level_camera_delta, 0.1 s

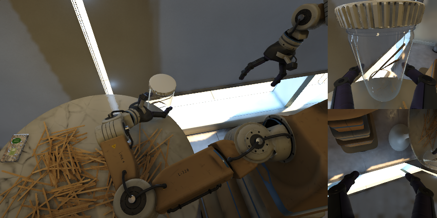R 333 515 515, -25 97 -4, -97 -25 4, 110, tips 0 -64 146, 0 63 147. L -28 620 503, 57 38 73, 77 8 -64, 85, tips 0 52 146, 0 -49 147. Camera 728, -1 80 60, 100 1 0

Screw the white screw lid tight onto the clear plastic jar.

R500500500500500500499t500500500i500500500 L449496484503484498485t500472497i500541492
